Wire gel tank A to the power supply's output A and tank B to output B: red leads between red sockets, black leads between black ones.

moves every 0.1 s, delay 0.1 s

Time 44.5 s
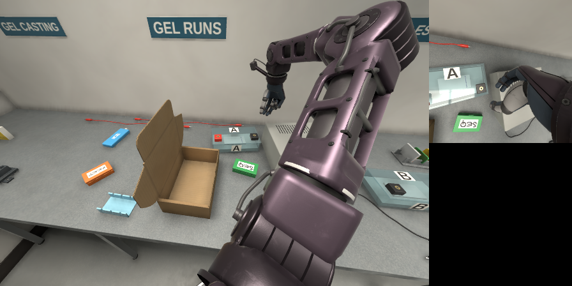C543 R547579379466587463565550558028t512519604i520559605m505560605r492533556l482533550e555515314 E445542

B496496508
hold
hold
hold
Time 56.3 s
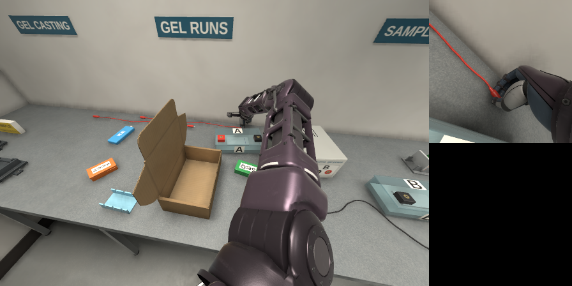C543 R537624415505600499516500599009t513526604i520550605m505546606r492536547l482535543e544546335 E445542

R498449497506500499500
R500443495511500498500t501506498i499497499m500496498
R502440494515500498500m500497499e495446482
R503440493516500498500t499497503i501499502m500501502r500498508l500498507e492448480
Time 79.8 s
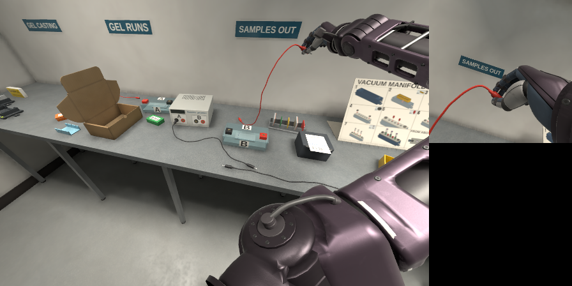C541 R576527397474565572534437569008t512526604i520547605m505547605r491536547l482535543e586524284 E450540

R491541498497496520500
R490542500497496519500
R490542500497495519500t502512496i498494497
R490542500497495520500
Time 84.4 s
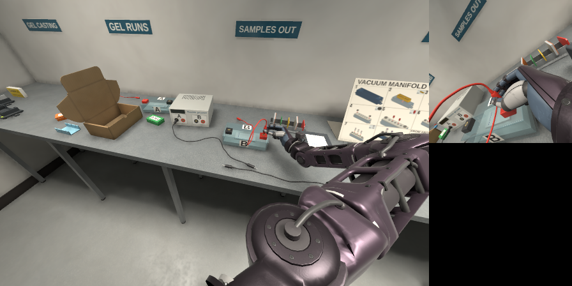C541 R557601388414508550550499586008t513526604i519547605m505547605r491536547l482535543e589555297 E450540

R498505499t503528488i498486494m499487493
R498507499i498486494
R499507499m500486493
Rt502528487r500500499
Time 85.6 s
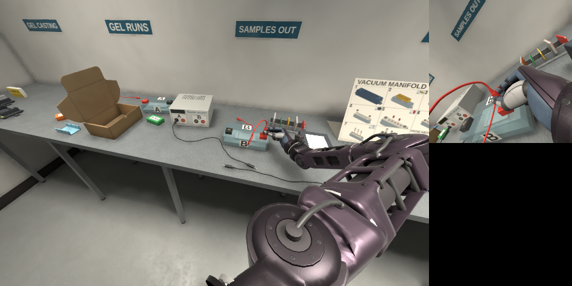C541 R557603388414507551551499586006t514528604i514547605m501546605r491536547l482535543e588556299 E450540

R498502499t499514495i502490496m502492496
R498499499t499500500i499500500m498499500
R498497499t500498500i499502500m497502500
Rt500497500i499504500m497504500
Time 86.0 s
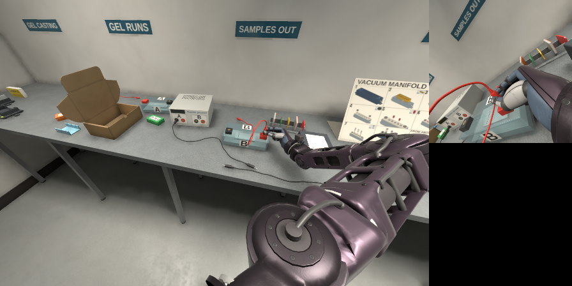C541 R557603387414508550551499586008t514526604i514547605m503547605r491536547l482535543e588556298 E450540

Rt500497500i499505500m498504500
Rm499504500
R498496500t500499500i502503500m502504500r500498502l500499501
R498491499t499500500i504502500m503503500r500498505l500498504
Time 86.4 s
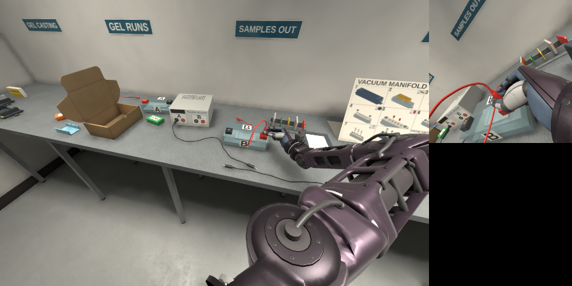C541 R557603387414508550550499586016t514523604i513552605m500551606r491536547l482535543e589556298 E450540

R498489499t499506500i507498500m505496500r500498508l501498507
Rt499505500
Rt500505500i503497500m502495499
Rt500504500i500496500m500494499
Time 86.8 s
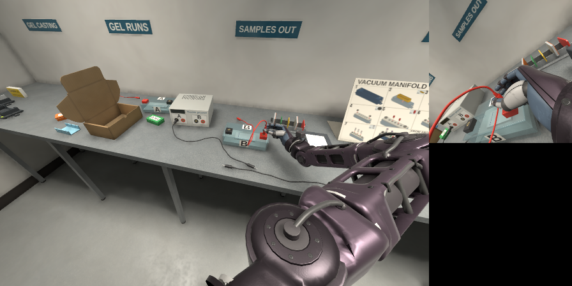C541 R557600387414508550551499586014t513525604i519553605m505552606r491533553l482533548e589554296 E450540

Rt500499500i500496500m500499500
Rt500499500i500496500
Ri500496500
Ri500496500
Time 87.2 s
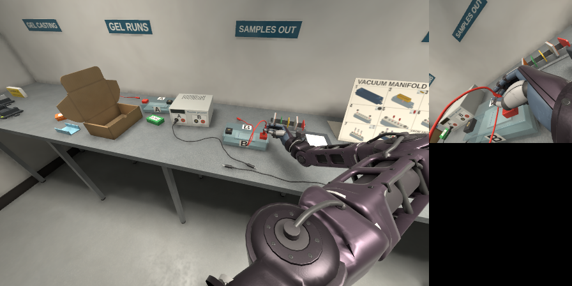C541 R557600387414508550550499586009t513526605i520547605m506549606r491533555l482533550e589554296 E450540

Ri500495500
Rt500510498i499497499m499495498
Rt501517495i498494497m499491496r500500497l500500498
Rt501516495
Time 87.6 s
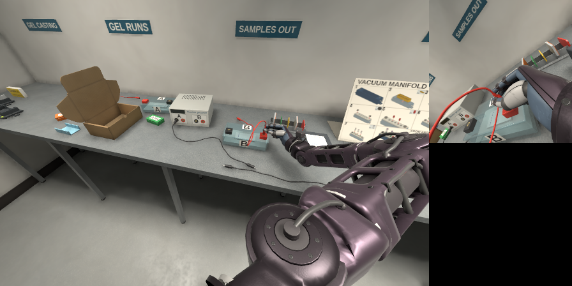C541 R557600387414508550550499586007t513527605i520544606m505548605r491533555l482533550e589554296 E450540

Rt501517494i498493497m500491496l501500498
Rt501519493i498492497m500490496r500500498l501501498
Rr500500498
Rt501519492i498491496m499490495r500500498l500500498
Rt501520492r500500498l500500498
R499502499
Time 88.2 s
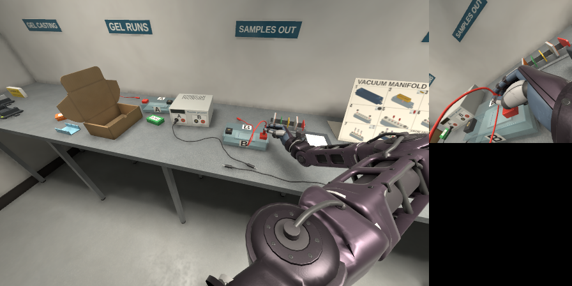C541 R557600387414508550550499586003t514529604i520544605m506547605r492533551l483533546e589554296 E450540

R499504499m499490495r500501498l500501498
R499505500t501521492i498490496m499489495
R498506500t501523490i497489495m499488494
R498507500t500525489i497488495m498487493r500501499l500501499
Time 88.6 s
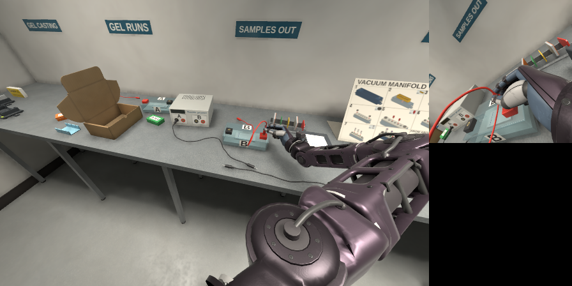C541 R557600387414508550551499586003t516530604i520544605m506547605r492534549l482534544e589555297 E450540

R498507500m497486493
R498507501r500501499
R498506500
R498506500
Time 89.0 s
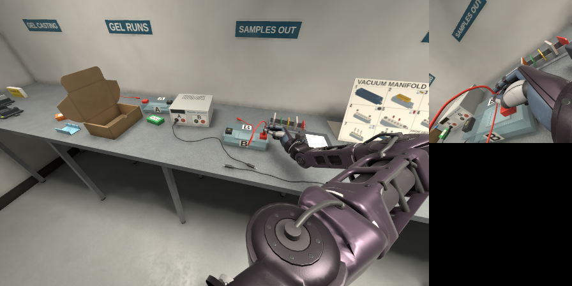C541 R557602387414507550551499586003t517530604i521544605m501547606r492535548l482535543e589555298 E450540

R498507500
hold
R498507499
hold
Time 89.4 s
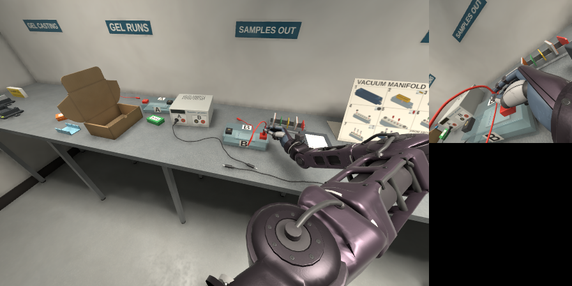C541 R557602388414507551551498586003t518530604i521544606m501547606r492535547l482535543e588556299 E450540

R497506499
R496506500
R497506501
hold
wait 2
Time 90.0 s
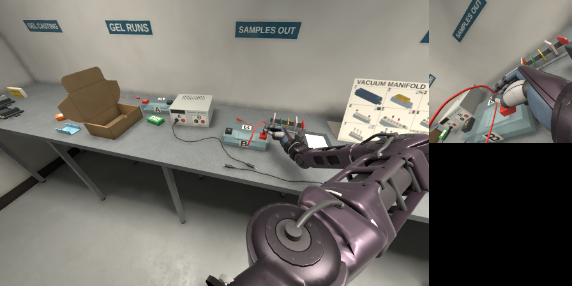C541 R557602388414507551551498586003t519531604i521545606m500547606r492535547l482535543e588556299 E450540

R498506500
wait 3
R497502500
R497497500t498524489r500501500
R497497500t497516493i497494497m504492495r500500501l500500501
Rt496501498i499506499m505503498r500499503l500499502
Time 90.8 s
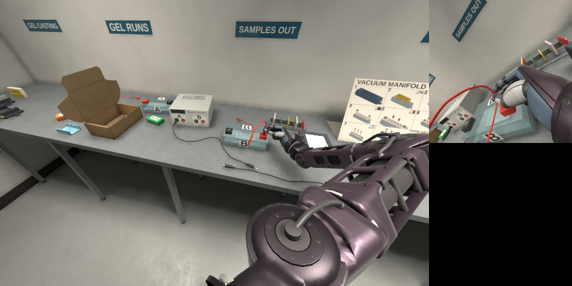C541 R557602388414508551551499586002t518531604i521544606m500547606r492535547l482535543e589555298 E450540

Rt495490500i501513500m503510499r500499505l501498506
Rt496488500i501514500m501512500r500499504l500499504
Rt496488501i500510501m501509501
Rt499495500i499504500r500500502l500500501
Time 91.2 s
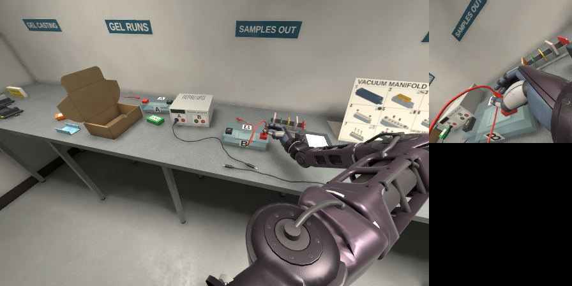C541 R556601387414508550550499586020t513523604i521556605m505556605r492534552l482533547e589555297 E450540

Rt500499500m500501500l500500501
Rr500500502l500500501
Rt500501500m500499500l500500501
Rr500500501l501499501
hold
R501499499
R509498493
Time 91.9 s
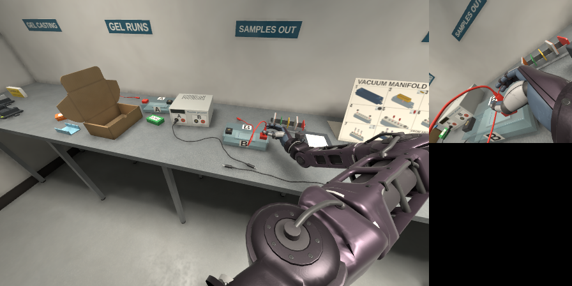C541 R556601387414508550550499586028t512519604i520559605m505559605r492534555l482533550e589555297 E450540

R521496487
R534491479
R543485474
R546481472
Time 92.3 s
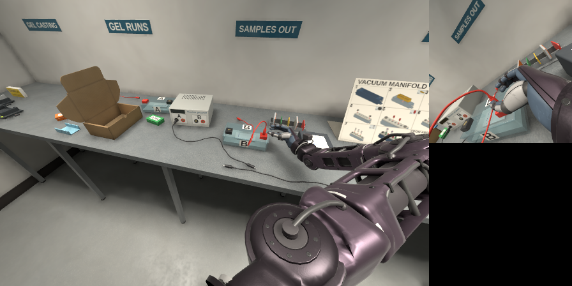C541 R563600383414508550551499586027t512519604i520559605m505559605r492534555l482532550e591553293 E450540

R544481473
R529487482
hold
R500499499
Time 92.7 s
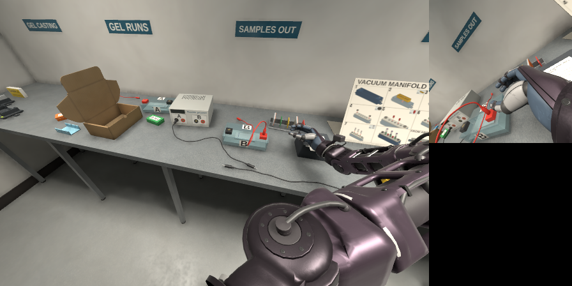C541 R579594374414508551551499586027t512519604i520559605m505559605r492534555l482532550e593546286 E450540

hold
hold
hold
R499497500
R499492500e500495500
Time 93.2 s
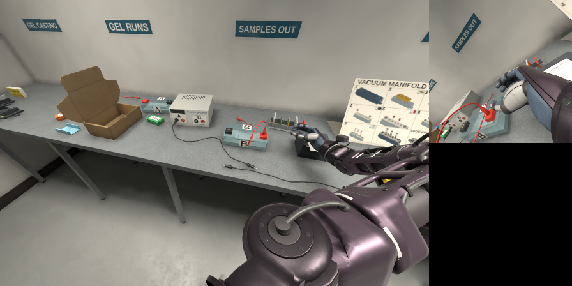C541 R580593373414508550551499586027t512519604i520559605m505559605r492534555l482532550e593546286 E450540

R498484500e500487500
R498476499e500479500
R498473499e500476500
R499473500e500476501
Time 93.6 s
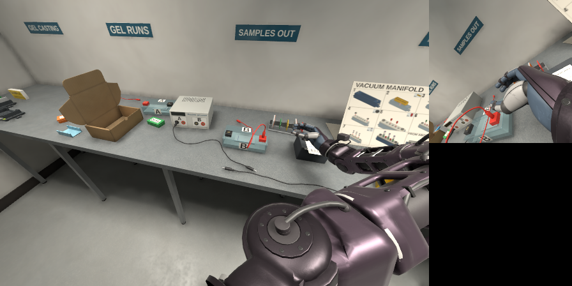C541 R580592373414508550551499586027t512519604i520559605m505559605r492534555l482532550e593546285 E450540

R498474500e500476501
R498475500e500476502
R498475500e500476502
R499475500e500476502
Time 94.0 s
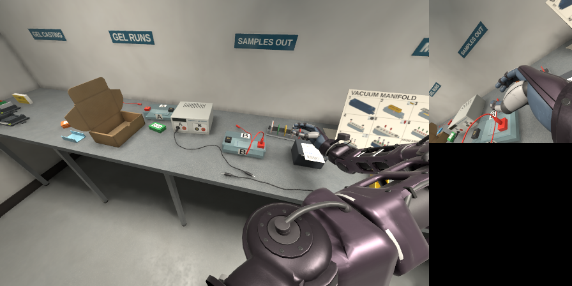C541 R580592373414508550551499586027t512519604i520559605m505559605r492534555l482532550e593546285 E450540

R499474500e499475502
R498476500e499477502
R498481500e500482502
R498489500e500488503
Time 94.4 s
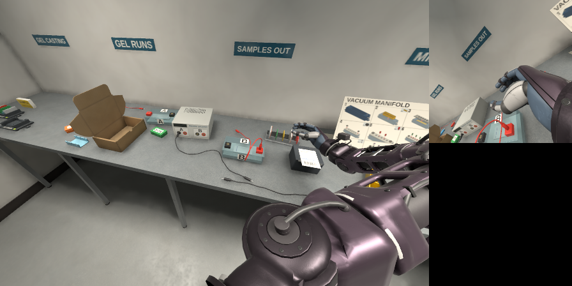C541 R580592373414508550551499586027t512519604i520559605m505559605r492534555l482532550e593546285 E450540

hold
hold
hold
hold
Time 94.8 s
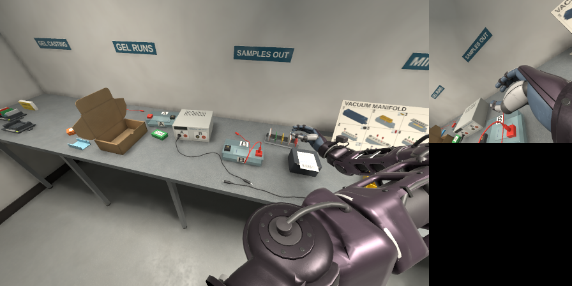C541 R580594373414508550551499586027t512519604i520559605m505559605r492534555l482532550e593547285 E450540

hold
B501500499
B504503495
B510508489
B517514482
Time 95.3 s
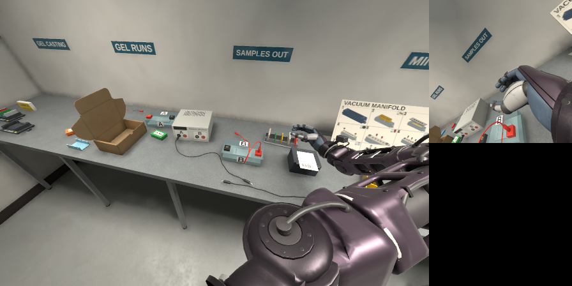C541 R580594373414508550551500586027t512519604i520559605m505559605r492534555l482532550e592546286 E450540

B525518474
R496498499 B531523467
B537527461
B542531455
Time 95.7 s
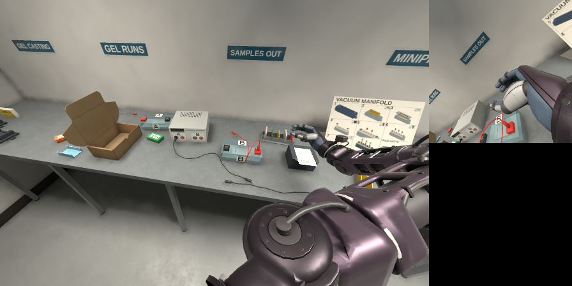C541 R579594373414508550550499586027t512519604i520559605m505559605r492534555l482532550e594546286 E450540

B547533450
B552536445
B556539442
B558541439
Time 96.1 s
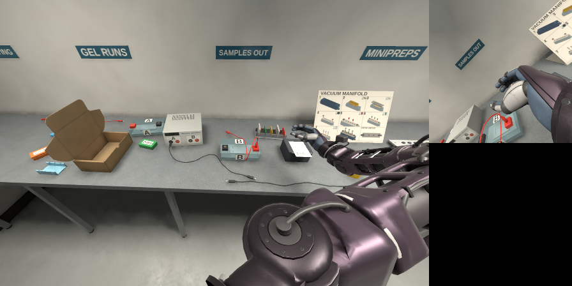C541 R579594373414508550550499586027t512519604i520559605m505559605r492534555l482532550e594546287 E450540

B560542437
B561542436
B562543435
B560542437
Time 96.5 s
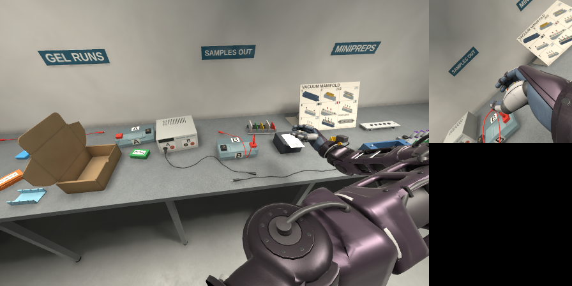C541 R580594374414508550551499586027t512519604i520559605m505559605r492534555l482532550e595546288 E450540

B559541438
B557540440
B554538443
B550536447
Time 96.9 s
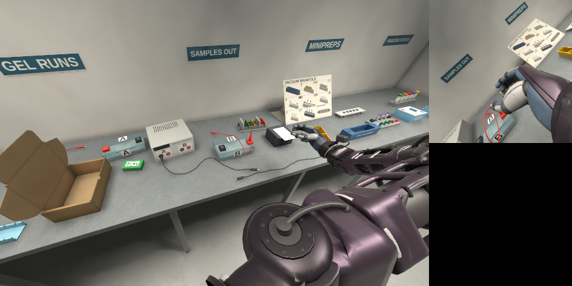C541 R580594373414508550551499586027t512519604i520559605m505559605r492534555l482532550e595546287 E450540

B545532453
B540529458
B534525463
B528521469
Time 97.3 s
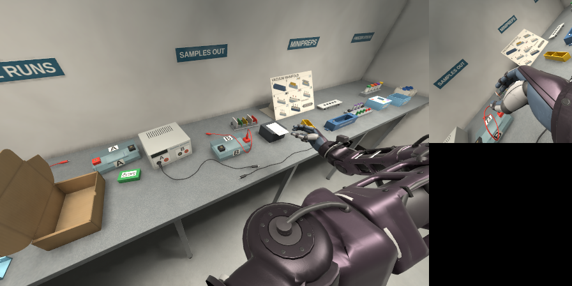C541 R580594373414508550551499586027t512519604i520559605m505559605r492534555l482532550e595546287 E450540

B522516476
B515511484
B508506492
hold
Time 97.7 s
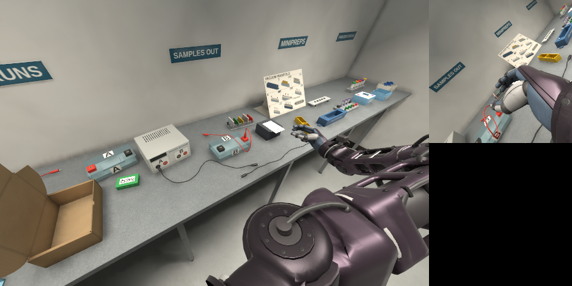C541 R580594373414508550551499586027t512519604i520559605m505559605r492534555l482532550e594546286 E450540

hold
hold
hold
hold
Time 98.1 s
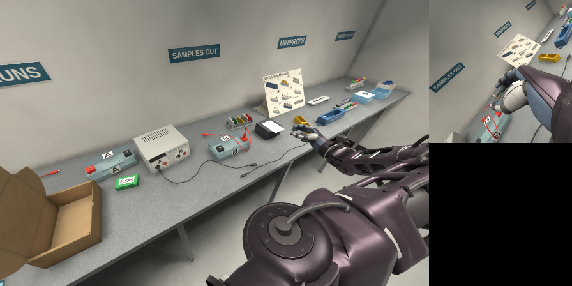C541 R580594373414508550551499586027t512519604i520559605m505559605r492534555l482532550e592546285 E450540

hold
hold
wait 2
R498498501500501497500
R498496503500501493500e498494503
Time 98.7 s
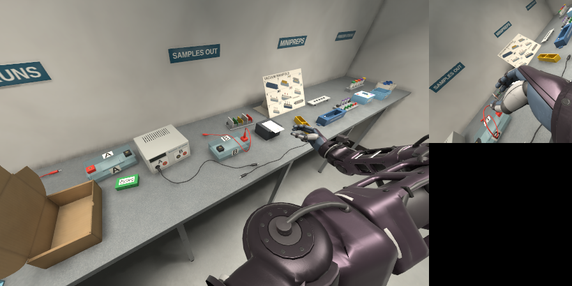C541 R580594373414508550551499586027t512519604i520559605m505559605r492534555l482532550e593546285 E450540

R499494505501502488500e496488505
R498493507501502483500e493482509
R497492510500503478500e491477510
R494493512499503474500e488474512
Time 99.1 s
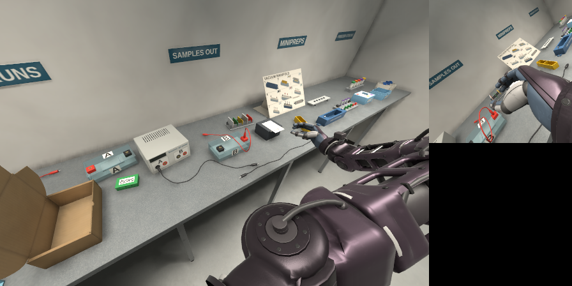C541 R580593375417519552552492585027t512519604i520559605m505559605r492534555l482532550e592542286 E450540

R491494513498502470500e485472515
R487498512497499467500e481470518
R483502511495497465500e477470521
R479508509493495464500e474472524
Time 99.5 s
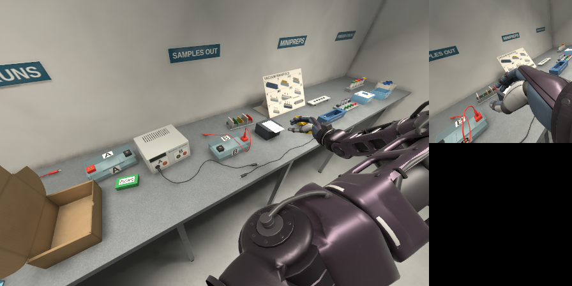C541 R578592380431549553547475585027t512519604i520559605m505559605r492534555l482532550e586531291 E450540

R475515506491492464500e471475525
R473521502489490464500e470479527
R472526497487487465500e468483528
R473529492486486468500e469487527
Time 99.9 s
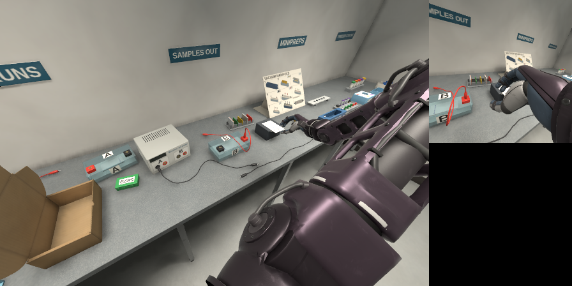C541 R571597382457581540526468591027t512519604i520559605m505559605r492534555l482532550e576521300 E450540

R474531487485485471500e470492526
R476531483485485475500e472496523
R479530481486486479500e476499520
R483526482487487483500e480501517
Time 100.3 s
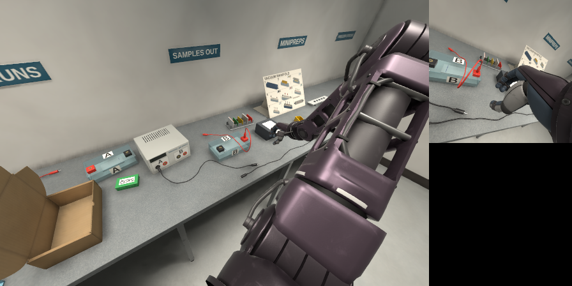C541 R564608378483596521501479598027t512519604i520559605m505559605r492534555l482532550e564517309 E450540

R487520484489489487500e486502513
R491514488492492491500e490503509
R494508492496496495500e496502504
Re500502502
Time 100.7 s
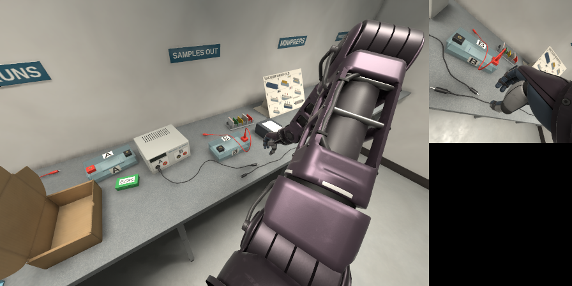C541 R559618371503600502481498598027t512519604i520559605m505559605r492534555l482532550e557517315 E450540

hold
hold
hold
R499521501t500501500m500499500
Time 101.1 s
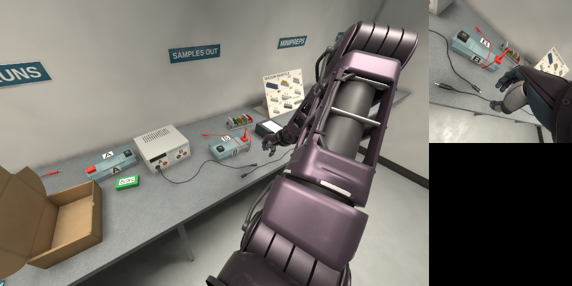C541 R558619370505600501480500598027t512519604i520559605m505559605r492534555l482532550e557517316 E450540

R498541503t501507499i500496499m500496499
R495551507499500500500t500502500i500497500m500498500
R492546513t501508499i499496500m500496499
R490540515t500498500i500501500m500501500
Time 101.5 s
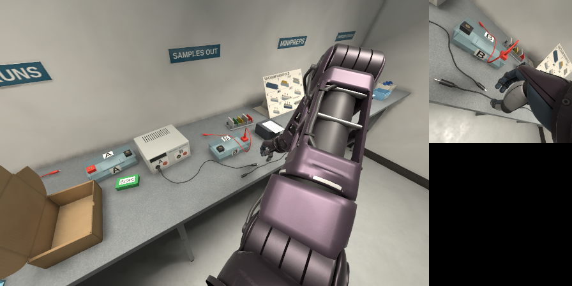C541 R558631371505600501480500598021t513523604i520557605m505557605r492534555l482532550e556526322 E450540

R490535515i500501500
R493523510t499497501
hold
hold
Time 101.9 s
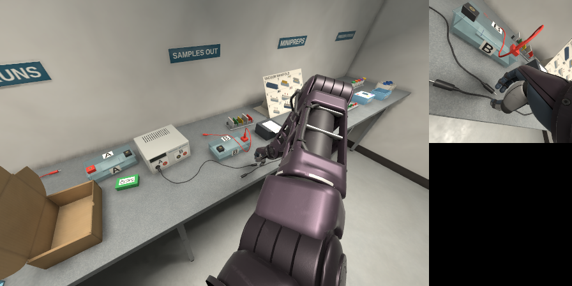C541 R555645377505600500480501598023t513522604i520557605m505557605r492534555l482532550e557540327 E450540

hold
hold
hold
R494504505
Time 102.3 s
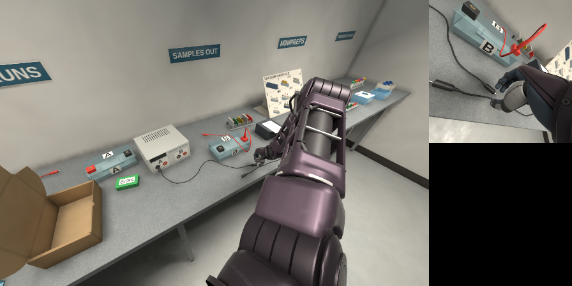C541 R554645377505600500480501598023t512522605i520557605m505557605r492534555l482532550e557540327 E450540

R489509511501499500500
R487513513
R490515511
R494515506
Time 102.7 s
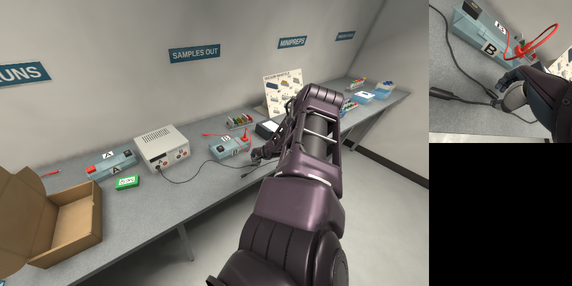C541 R551649381505600501479500598023t512522605i520557605m505557605r492534555l482532550e556544328 E450540

R497515502
R499509499
hold
hold
